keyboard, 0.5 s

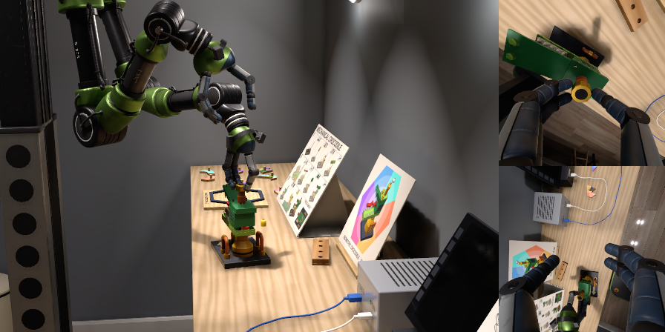R -37 206 1425, 35 92 -20, -90 27 -35, 65, tips 0 -42 145, 12 41 147, -12 41 146. L -26 440 1686, 0 100 0, 63 0 -78, 27, tips 0 22 145, 12 -22 146, -12 -21 146. Base. Camera 650, 0 23 97, 100 1 0

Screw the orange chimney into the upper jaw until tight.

L> e34 x20 thumb 0 -8 -3 index 0 7 -2 middle 0 6 -1
